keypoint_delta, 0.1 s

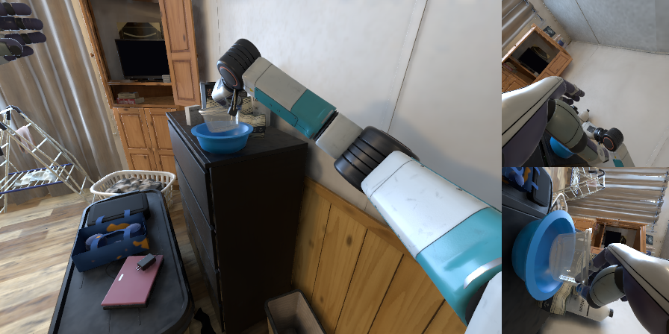R -45 126 670, 38 58 72, -87 -4 50, 0, tips 14 40 121, 26 51 120, 5 54 122, -8 29 64, -17 31 56. L -279 -35 300, 90 -4 44, 42 37 -82, 93, tips 15 10 122, 21 -103 119, 4 -105 123, -13 -106 119, -28 -101 98. Camera 276, 0 45 90, 100 0 0

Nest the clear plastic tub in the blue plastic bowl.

R500501501498502499498501499t506530483i494487494m500487493r500500498l500500501 L500500500
